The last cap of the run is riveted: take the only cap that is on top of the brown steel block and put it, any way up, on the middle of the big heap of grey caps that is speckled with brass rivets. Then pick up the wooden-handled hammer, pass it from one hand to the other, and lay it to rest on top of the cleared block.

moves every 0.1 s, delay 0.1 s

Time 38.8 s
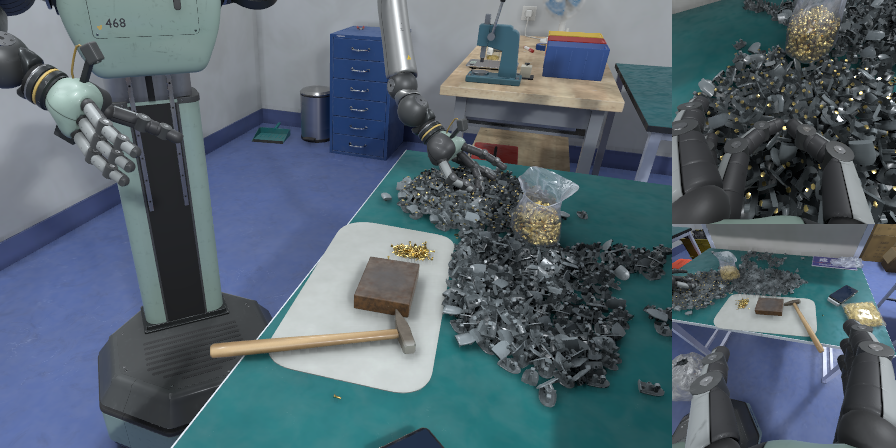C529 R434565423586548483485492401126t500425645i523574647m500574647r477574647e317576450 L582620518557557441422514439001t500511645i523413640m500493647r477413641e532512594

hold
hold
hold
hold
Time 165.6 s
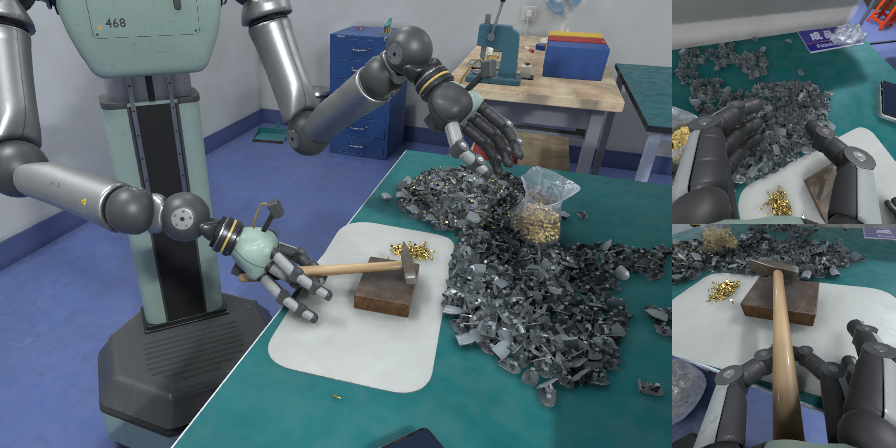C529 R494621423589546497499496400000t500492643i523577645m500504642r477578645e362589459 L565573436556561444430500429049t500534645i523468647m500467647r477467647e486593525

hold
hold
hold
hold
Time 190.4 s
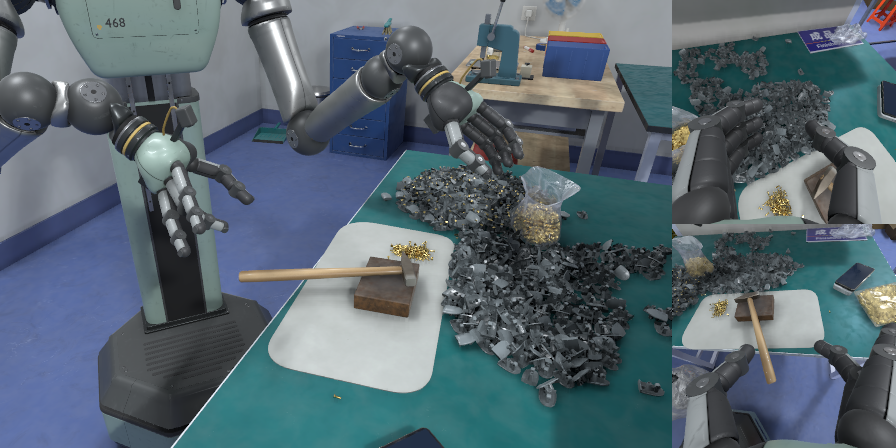C529 R463584413580557480475500403069t500456645i523602630m500543647r477602629e347583449 L565573436556561444430500429049t500534645i523468647m500467647r477467647e486593525

hold
hold
hold
hold
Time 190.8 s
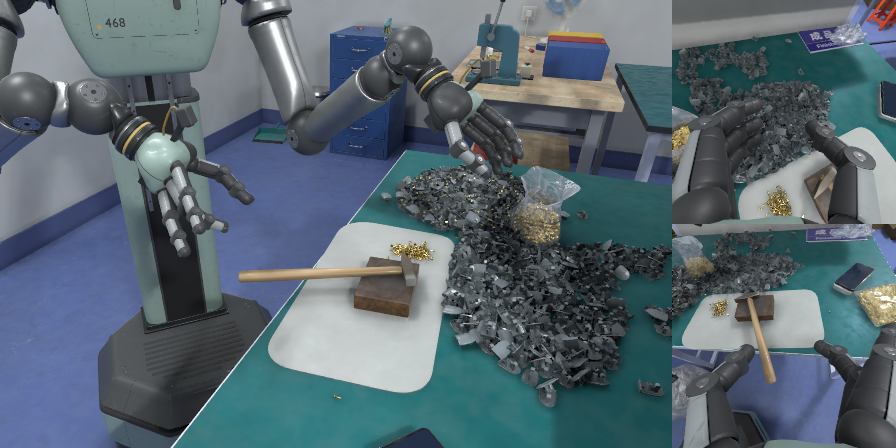C529 R463584413580557480475500403069t500456645i523602630m500543647r477602629e347583449 L565573436556561444430500429049t500534645i523468647m500467647r477467647e486593525

hold
hold
hold
hold
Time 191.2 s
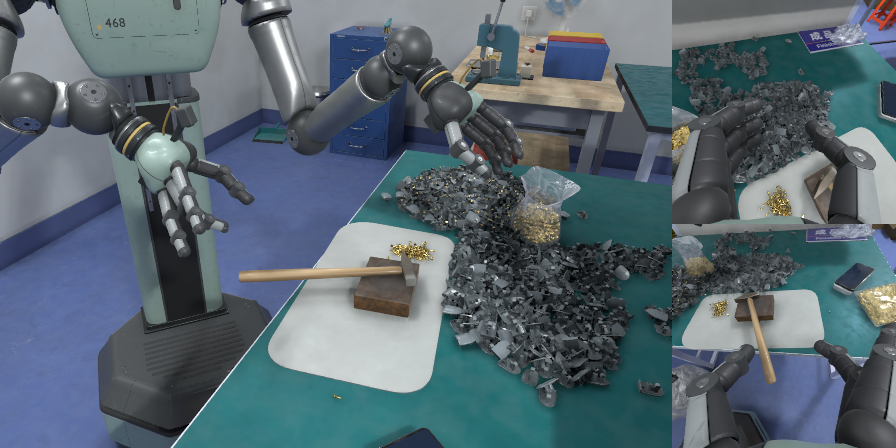C529 R463584413580557480475500403069t500456645i523602630m500543647r477602629e347583449 L565573436556561444430500429049t500534645i523468647m500467647r477467647e486593525

done
